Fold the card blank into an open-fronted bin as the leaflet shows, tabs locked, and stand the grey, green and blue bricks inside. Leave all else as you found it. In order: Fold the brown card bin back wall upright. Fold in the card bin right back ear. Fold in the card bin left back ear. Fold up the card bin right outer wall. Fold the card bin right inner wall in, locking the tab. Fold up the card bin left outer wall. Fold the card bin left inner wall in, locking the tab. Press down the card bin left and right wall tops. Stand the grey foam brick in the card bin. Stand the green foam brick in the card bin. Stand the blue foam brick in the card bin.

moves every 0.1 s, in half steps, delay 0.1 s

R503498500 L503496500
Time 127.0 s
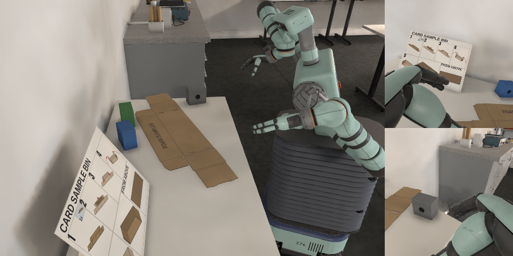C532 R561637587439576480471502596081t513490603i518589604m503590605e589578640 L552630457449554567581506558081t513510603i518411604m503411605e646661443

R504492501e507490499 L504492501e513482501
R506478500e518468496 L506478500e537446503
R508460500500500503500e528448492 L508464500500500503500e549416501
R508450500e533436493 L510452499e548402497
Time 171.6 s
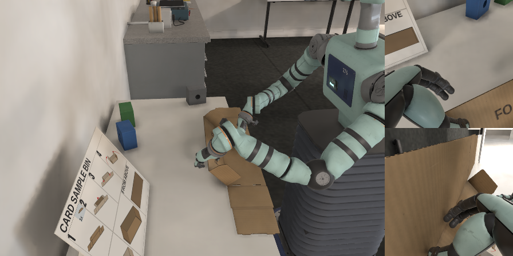C532 R533693523428570499499498400042t513512604i518566605m504567605e614658598 L507670463530582549594467498042t512488604i518434605m503433606e584649417

Ri509512501 L497540576492522511500
L517534579494512506500
L530524578497504503500
L535514572499500504500e513516516
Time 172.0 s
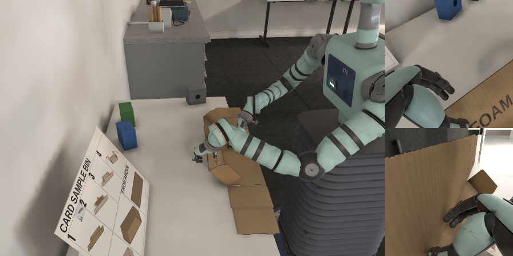C532 R533693523428570499499498400042t513512604i518566606m504567605e614658598 L508679480532586539595471487042t512488604i518434605m503433606e581650427

R501518499 L540502559496496507500e516516504
L540488540494494511500e518516499
Ri509512499 L541476530492494514500e514510489
L542474525490494518500e513510487
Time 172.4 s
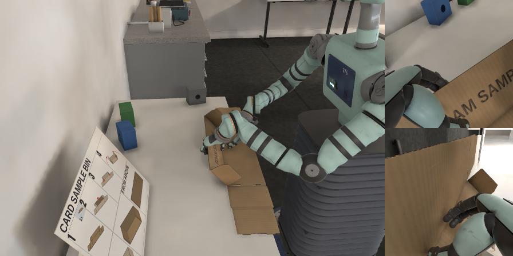C532 R533693523428570499499497400042t513512604i518567606m504567605e614658598 L516678491524590537597478491042t512488604i518433605m503433606e585653429

L542480520489492523500e521518493
L544486513489492528500
L538492507487492533500
Ri509511500 L528500503487490533500i499502500
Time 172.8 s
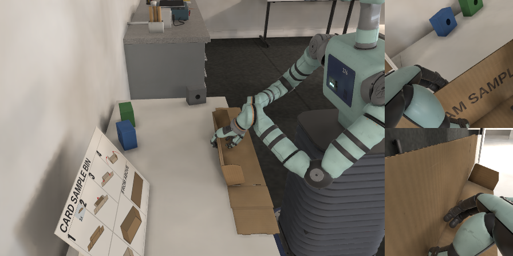C532 R533693523428570499499497400042t513512604i518567605m504567605e614658598 L525674495503596529600497498043t512488604i518432605m503433606e590657427

L518508501490490533500m500501499
L511516503492492534500i500503500e535520499
L501526501493492535500m500502499e531516494
L494534500496492535500e523510489
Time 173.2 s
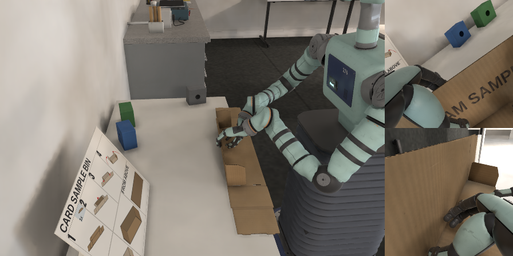C532 R533693523428570499499498400042t513512604i518567605m504567605e614658598 L527677496476595521597523505042t512488604i517433605m503433605e597662427

Ri508510500 L484540499499494530500i500503500e511506489
L475540500500496523500m500500501e500500494
L473534499500496520500
L480524497500496523500
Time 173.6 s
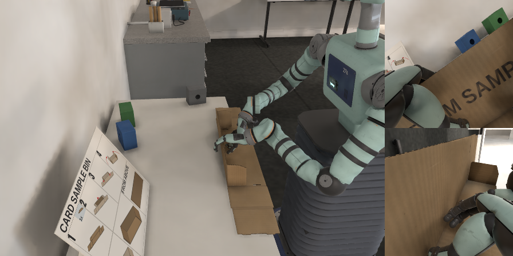C532 R533693523428570499499498400042t513512604i518567605m504567605e614658598 L523684496456588519590543509041t512488604i518434605m503434605e600663425

L489516497500496517500
L496510496500498508500
Lm500500499
Li500500501
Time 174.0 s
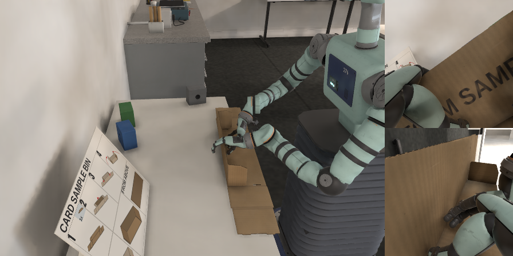C532 R533693523428570499499498400042t513512604i518567605m504567605e614658598 L521685496447583518585552511041t512488604i518435605m503434606e601664425

Lm500499499
Re511516483
Re533536459
Ri509509501e545548438 Lt501499500i500500499
Re550548425
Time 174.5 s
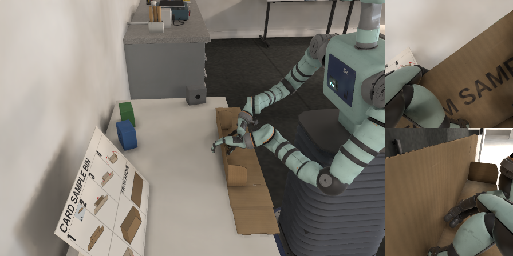C532 R533693523428570499499497400042t513512604i518567605m504567605e617661595 L521685496447583518585552511042t512488604i518434606m503433605e601664425

Re548544415 Lm501500501
Re545540404
Re535530411
Li499501500m500501500
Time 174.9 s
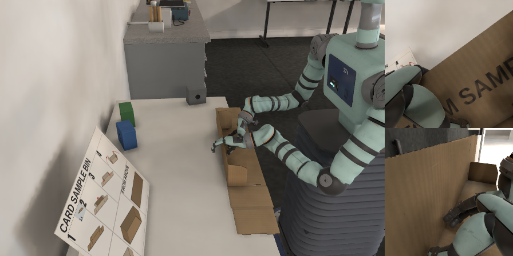C532 R534693523428570499499497400042t513512604i518567606m504567605e627670578 L521685496447583518585552511043t513488604i518433605m504433605e601664425

Re506506477
hold
Li500501500m499501500
Ri509510499
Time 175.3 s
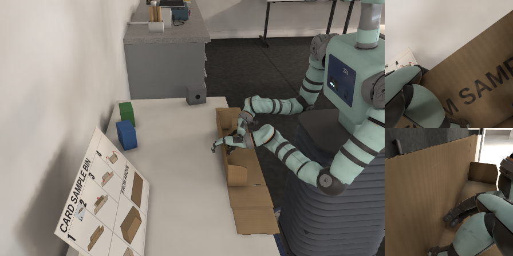C532 R534693523428570499499497400042t513512604i518566606m504567605e630672571 L521685496447583518585552510042t513488604i517433605m504433605e600664425

R500504500t500496500i509515498m500504500 Lt500498500
R501484501i510516498
R518470518501500499500 L497510497
R544464544493500504500i500503500 Lt499498501
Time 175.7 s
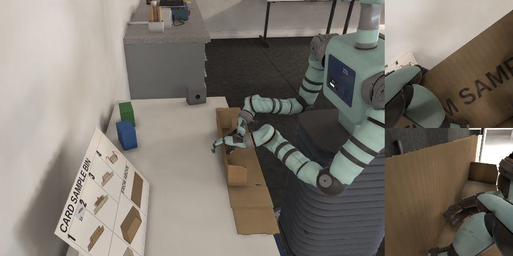C532 R534691523429571500499499400051t513510604i524577605m504569605e629672572 L521685496447583518585552510042t513488604i517433605m503434605e601664425

R564470564484500507500i493492501m500501500e579480554
R571482574480500508500i492490501e596470557 Li501501501
R571490576477500508500i494492501e599458559 Lt500497500
R569494578476502510500e596450554
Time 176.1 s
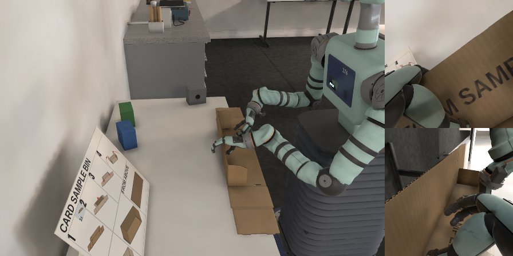C532 R546685535426567493499489401052t513508604i521575605m504571605e645668582 L521685496447583518585552510042t512489605i517433605m503434605e601664425

R561498583476502510500e586452541 Li500501500
R551504591476502510500e571460523 Lt500497499
R540508596477504511500e554472506 Li500501499m501499500
R531512599477506511500e534486494
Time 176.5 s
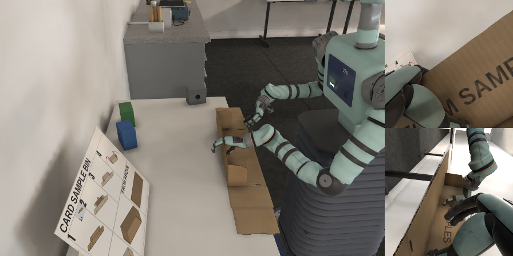C532 R559685553422560482499471404051t513508604i518571606m504571605e663658591 L521685496447583518585552511042t512488605i518434606m503434605e601664425

R528514599479506510500
R527514598480506511500 Li499501500
R523512585483504511500 Lt500496500
R517508565487504507500
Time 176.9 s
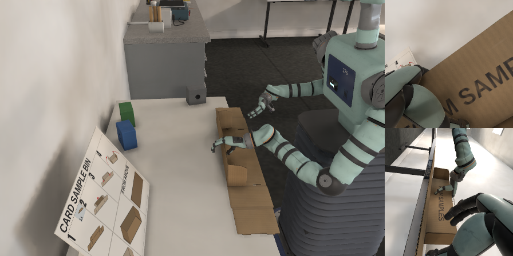C532 R566688575417550477499456410051t513508604i518571606m504571605e668656591 L521685496447583518585552511042t512488604i518434605m504433605e601664425

R510502538492502503500 Lm499500500
R503498514 Lm499501500
R500498503 Lt501496500i500501500
Li501500500
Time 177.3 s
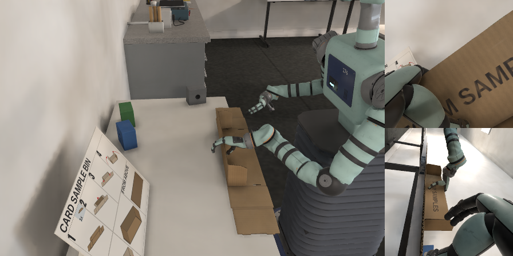C532 R568689584415545474499450413051t513508604i518571606m504571605e667656592 L521685496447583518585552511042t512488605i517434605m503433605e601664425

hold
R500512497
R500532497
R497548497 Li499501500
